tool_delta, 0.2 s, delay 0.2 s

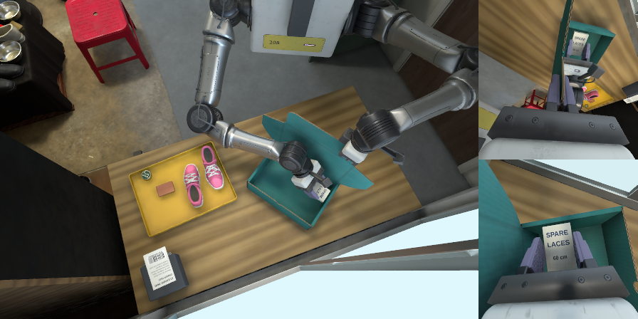R 250 1000 263, 56 72 -41, -59 0 -80, 48. L 294 800 313, -8 100 6, -59 0 -81, 2. Base. Camera 1111, -1 94 35, 100 2 0

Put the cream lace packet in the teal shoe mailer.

R459500544500500500499 L500500500500500500498 B500500500
